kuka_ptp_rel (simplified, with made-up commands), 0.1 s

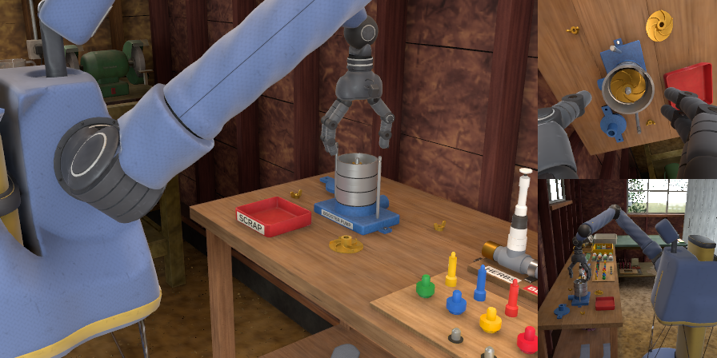R joints 137 27 -123 108 -69 36 5, 711 -127 195, 1 1 -100, -94 34 -1, 114, tips 0 -69 177, 15 68 178, -15 67 178. Torso joints 448. Base. Camera -263 -1197 594, 53 79 -32, 83 -56 -2

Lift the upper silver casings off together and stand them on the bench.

PTP_REL {A1 -1.24, A2 0.19, A3 -0.26, A4 0.80, A5 0.90, A6 -1.64, A7 0.82}
GRIP(114.2)
